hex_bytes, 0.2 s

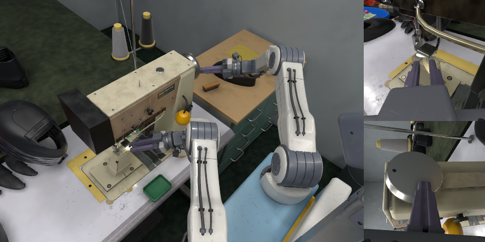R 146 745 950, -96 26 13, 26 96 -4, 0. L -116 904 637, -92 39 3, 3 0 100, 16. Camera 1850, 6 75 66, 100 -8 0

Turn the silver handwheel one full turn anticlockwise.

7FF7FF8028007FF800FDE7FF7FB7ED801800800CE1
